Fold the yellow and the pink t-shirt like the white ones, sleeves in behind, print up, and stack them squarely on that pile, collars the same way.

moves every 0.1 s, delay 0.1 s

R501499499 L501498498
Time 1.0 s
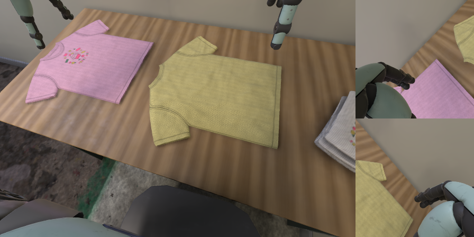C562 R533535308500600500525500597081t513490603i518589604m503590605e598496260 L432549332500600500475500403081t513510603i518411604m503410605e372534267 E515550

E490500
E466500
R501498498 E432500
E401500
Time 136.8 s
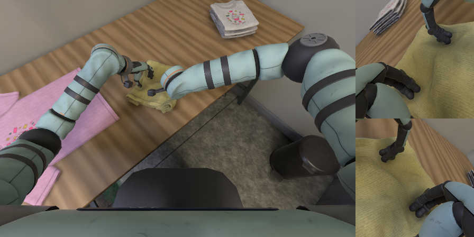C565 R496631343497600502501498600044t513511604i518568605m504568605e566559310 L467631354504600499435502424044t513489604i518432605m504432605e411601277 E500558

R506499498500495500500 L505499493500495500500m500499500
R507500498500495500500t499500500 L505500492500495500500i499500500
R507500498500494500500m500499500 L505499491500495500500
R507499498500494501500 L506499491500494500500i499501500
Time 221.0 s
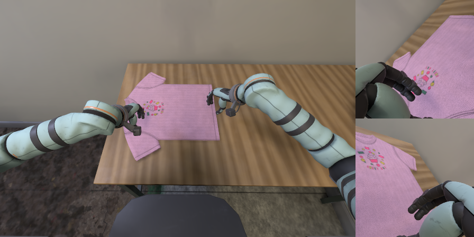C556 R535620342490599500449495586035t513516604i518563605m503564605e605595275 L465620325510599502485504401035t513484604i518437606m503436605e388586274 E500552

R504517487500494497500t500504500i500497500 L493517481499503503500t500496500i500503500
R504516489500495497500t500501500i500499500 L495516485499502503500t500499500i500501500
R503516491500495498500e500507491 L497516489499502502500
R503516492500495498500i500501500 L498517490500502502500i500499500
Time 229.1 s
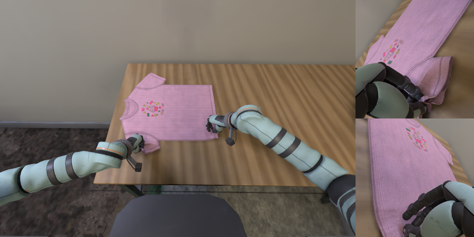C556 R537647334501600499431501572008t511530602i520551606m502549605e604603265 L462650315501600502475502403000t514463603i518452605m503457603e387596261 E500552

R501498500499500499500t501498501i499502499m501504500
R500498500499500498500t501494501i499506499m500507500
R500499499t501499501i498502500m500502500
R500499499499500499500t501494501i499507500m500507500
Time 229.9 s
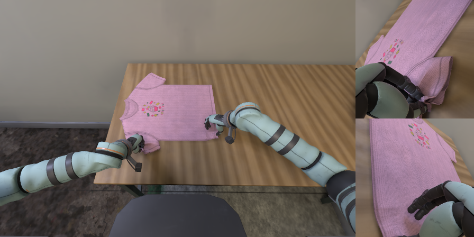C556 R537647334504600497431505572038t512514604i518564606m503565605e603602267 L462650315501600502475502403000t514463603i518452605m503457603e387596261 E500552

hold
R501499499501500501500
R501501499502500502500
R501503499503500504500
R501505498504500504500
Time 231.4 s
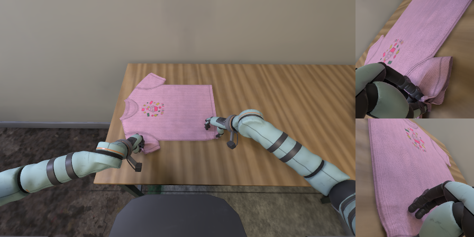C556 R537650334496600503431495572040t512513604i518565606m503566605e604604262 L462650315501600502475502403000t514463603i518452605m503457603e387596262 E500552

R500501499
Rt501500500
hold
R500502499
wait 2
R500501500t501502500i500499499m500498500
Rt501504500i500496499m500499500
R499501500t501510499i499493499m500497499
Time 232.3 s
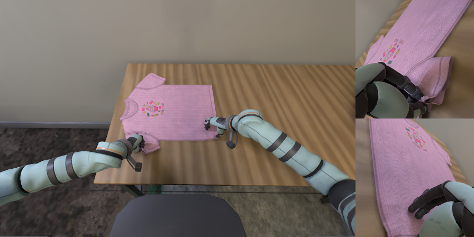C556 R537650335497600503431496572039t512513604i518564605m503565605e604604263 L462650315501600502475502403000t514463603i518452605m503457603e388596262 E500552

R498501501t502517497i499489498m500495499
Rt502524494i499486497m500492498
R499501501t502520495i500487497m501492499
R499500501t501511497m500493499
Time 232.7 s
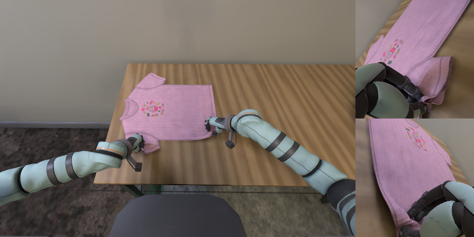C556 R537651335497600503431495572011t514532601i517551603m503559604e603604263 L462650315501600502475502403000t514463603i518452605m503457603e388596262 E500552

R499499501t500502501i500496500m500496500
R499500500t499498502i500498501
R498501500t499496502i500499501m500499501
R498501501
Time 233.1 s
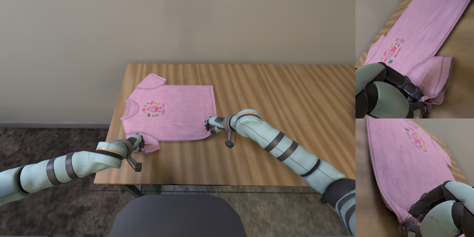C556 R536651336496600503431495572004t514534602i517548604m503553603e603604263 L462650315501600502475502403000t514463603i518452605m503457603e387596262 E500552

Rt500496502i500502501m500500501
R499502501t499493503i500506502m500501502
R499502501t499492503i500507502
R499502501t499495502i500503501m500500501
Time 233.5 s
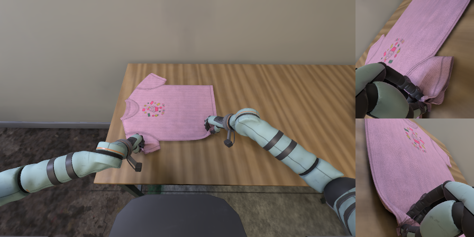C555 R535651337496600504431495572008t514531603i517550605m503553605e602605264 L462650315501600502475502403000t514463603i518452605m503457603e388596262 E500552

R499503501t499499501i500498500
R499502500t500505499i500494499m500498499
R499502500t500511496i500492497m500496498
R499502501t501515494i500490496m500495498
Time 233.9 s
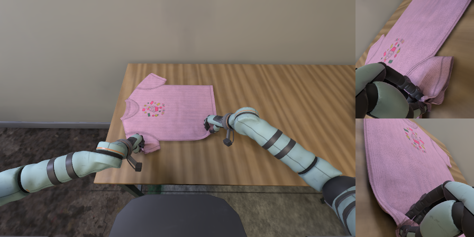C555 R535650337497600503431495572006t513531604i517548605m503552605e602604265 L462650315501600502475502403000t514463603i518452605m503457603e388596262 E500552

R499501501t502515494i500490496m500495498
R498500500t502518492i499488495m500495498 Lt502478489
R498501500t502520490i499486494m500495498
Rt502520490i499485493
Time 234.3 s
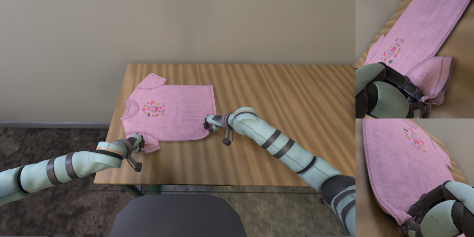C556 R534651338496600503431495572000t513535602i518547604m503548603e601605266 L462650315501600502475502403000t514463603i518452605m503457603e387596262 E500552

R500501500m501495498 Li498520491
Rt502520490 Lm501506497
R500502499
Rt502520490i495486494m500495498
hold
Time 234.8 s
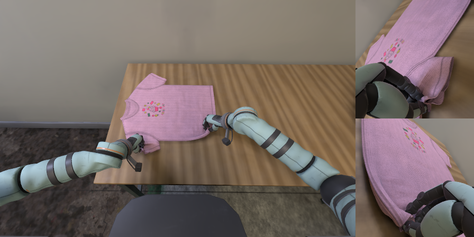C556 R534651338496600504431495572000t514536602i522546604m504547603e601605266 L462650315501600502475502403000t514463603i518452606m504457603e387596262 E500552

Ri496485494
Rt504520490i498484493
hold
Rm500494498
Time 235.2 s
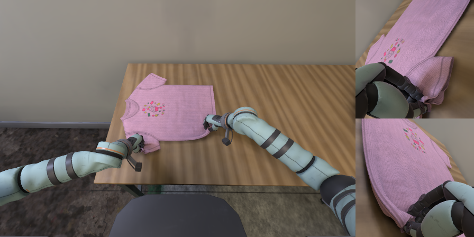C555 R534651338496600504431495572000t512537602i518546604m503547603e601605266 L462650315501600502475502403000t514463603i518452606m504457603e388596262 E500552

hold
Rt504521489
hold
Rm501494497
R500501499 L500499500
R500499500500500500500 L500497502
R501496502500501501500 L500494505501500499500
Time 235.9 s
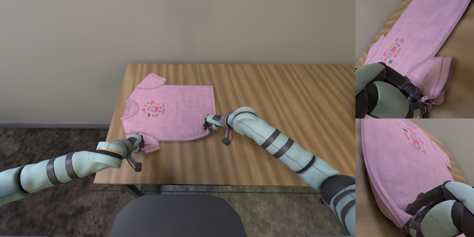C556 R534651338496600504431495572000t512537602i521545604m503546604e601605266 L462650315501600502475502403000t514463603i518452606m504457603e387596262 E500552

R502491504500503501500 L500490507
R502486505500504502500 L501486509501500498500
R502483506501505502500 L501483511501500498500
R502481507501505502500 L501481513502500498500
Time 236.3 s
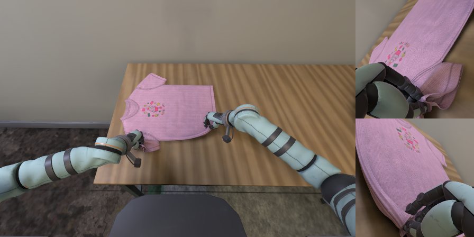C556 R535648340494600504434494575000t513537602i522545604m504546604e601604266 L462647318503600503475504403000t514463603i518452606m504457603e387595263 E500552

R502479508501506503500 L501479515502500497500
R503476510501507504500 L501476517502500496500
R503474511501507504500 L501474518502500497500
R503472511501507504500 L501473519502500497500
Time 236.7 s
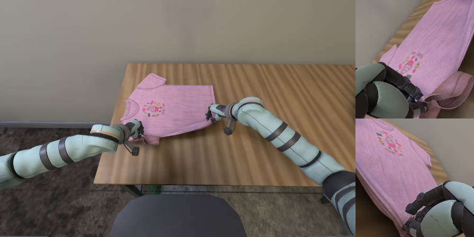C556 R536639344490599506442490580000t513537602i522545604m504546604e602603268 L463638325508600506475507403000t514463603i518452606m504457603e386591267 E500552

R503471511501507504500 L501472519502501496500e497483514
R503470512501508504500 L501470519503501496500
R503469511501508504500 L501469520503500496500
R503468511501508504500 L501468520503500496500
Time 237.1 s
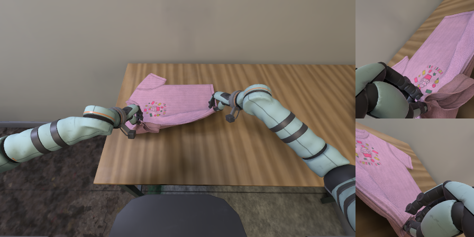C556 R536627349485599508452485586000t512537602i522545604m504546604e602600271 L463626334513599509475512404000t514463603i518452606m504457603e385584273 E500552

R503467511501508504500 L501467519503500496500
R503467510501507504500 L501467519503500496500
R503468509502507504500 L501468517503500496500
R502468508502506504500 L500468516503500496500
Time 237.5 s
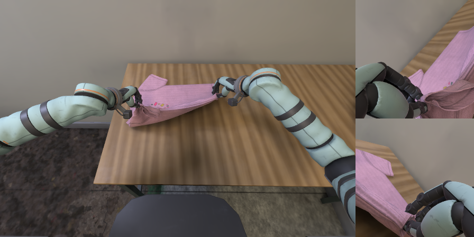C556 R538613354480597511463482591000t512537602i522545604m504547604e603596276 L464612343519597513475517405000t514463603i518452606m504457603e385578278 E500552

R502468507502505504500 L500468515503500496500
R501468507502505504500e497492511 L500469512503500497500
R501470505501505503500e496493510 L500470510503500497500
R501470503502504503500e498491510 L500470509503500497500t502477488
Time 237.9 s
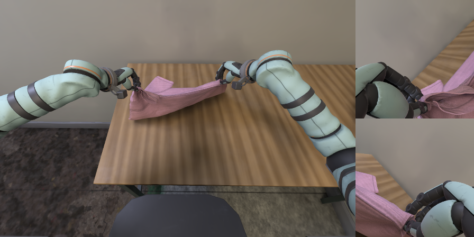C556 R538599358476596516472477593000t512537602i522545604m504547604e603592280 L464599350524596517476522405000t514463603i518452606m504457603e385571281 E500552

R501469503502503503500 L500470507503499497500
R501468502503503503500 L499467506503499497500
R500465502503503503500 L499465506504498497500
R500463502503503504500 L500463506504498497500
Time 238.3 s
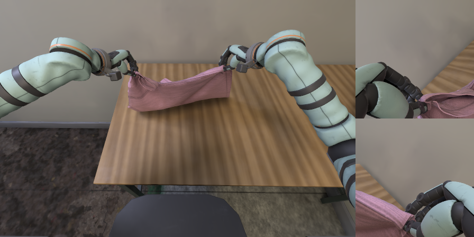C556 R539586360472594520479473594000t512537602i522545604m504547604e603587284 L464585354528594521478527406000t514463603i518452606m504457604e385566284 E500552

R500460502504503504500 L500461506504498497500
R501459501505503503500 L500459506505497497500
R501459501505503503500 L500458506505497496500
R500459501505503504500e496484512 L500459505504497496500
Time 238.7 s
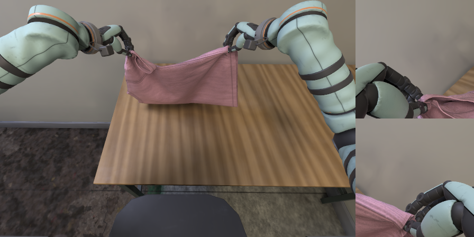C556 R539569362469591527485467593000t512538602i522545604m504547604e603580289 L464569357532591528483534408000t514463603i518452606m504457604e385559286 E500552

R500459501505503503500e495484512 L499459505505497497500
R500459501505503503500e495482512 L500460504505497497500
R500460500504503503500 L500460504505496497500
R501463500504502503500 L500462503504496497500
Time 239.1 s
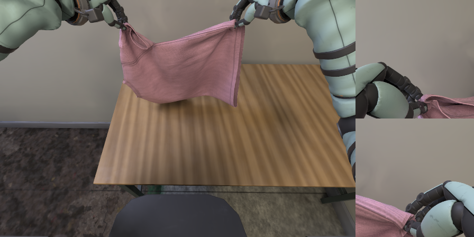C556 R538552363466587535491460591000t512538602i522545604m504547604e602572294 L464551360535587535489541409000t514463603i518452606m504457604e387552289 E500552

R501465500505502503500 L500465503504497497500
R500468500504502503500 L500468503504497497500
R500471500504502502500 L500471502504497497500
R500475500504502502500 L500475501503498498500
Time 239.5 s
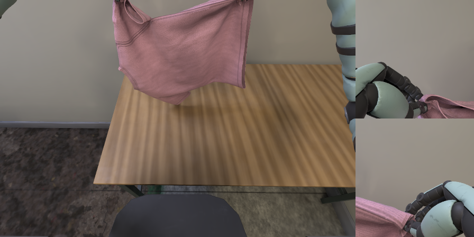C556 R538537364463583541496454589000t512538602i522545604m504547604e601563298 L464536363537583542496546411000t514463603i518452606m504457604e389545291 E500552

R500479499 L500479501503498499500
R500484499502501501500 L500484500502498499500
R500489499 L500489500501499499500
R500493499 L500493499
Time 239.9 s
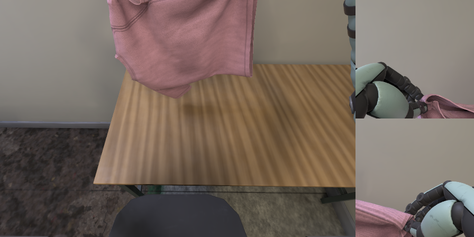C556 R538528365462581545498451587000t512538602i522545604m504547604e600558299 L464527364537581546500550413000t514463603i518452606m504457604e391541293 E500552

hold
hold
hold
hold
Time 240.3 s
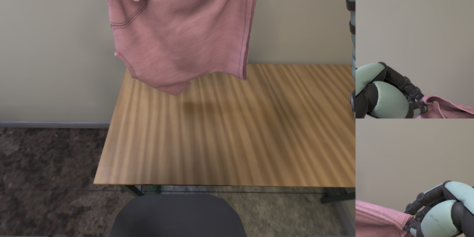C556 R538526365462581546499450587000t512538602i522545604m504547604e599558300 L464526364537580546500550413000t514463603i518452606m504457604e391541293 E500552

hold
hold
hold
hold
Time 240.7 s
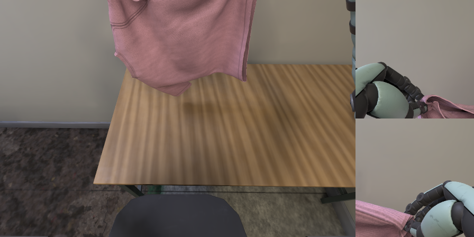C556 R538526365462581546499450587000t512538602i522545604m504547604e599558300 L464526364537580546500550413000t514463603i518452606m504457604e391541293 E500552

hold
hold
hold
hold
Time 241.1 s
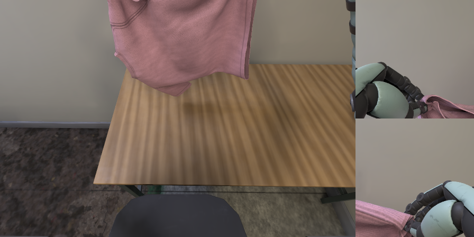C556 R538526365462581546499450587000t512538602i522545604m504547604e599558300 L464526364537580546500550413000t514463603i518452606m504457604e391541293 E500552

hold
hold
hold
hold
hold
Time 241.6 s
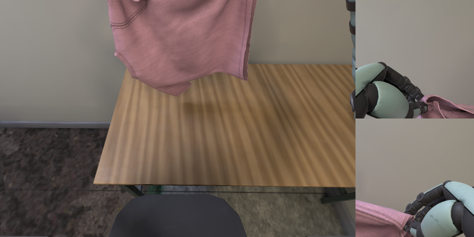C556 R538526365462581546499450587000t512538602i522545604m504547604e599558300 L464526364537580546500550413000t514463603i518452606m504457604e391541293 E500552

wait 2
B496496500
B489490500
B481484500
B475478499
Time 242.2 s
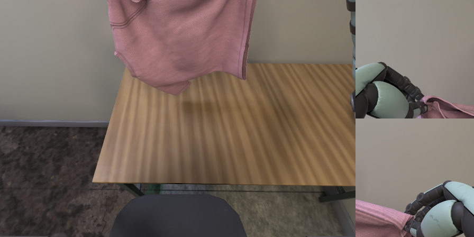C556 R539527364463581545499451587000t512538602i522545604m504547604e600557299 L464526363538580546500549413000t514463603i518452606m504457604e391540292 E500552

B469472499
B463467499
B458463500
R501499499 B454460500
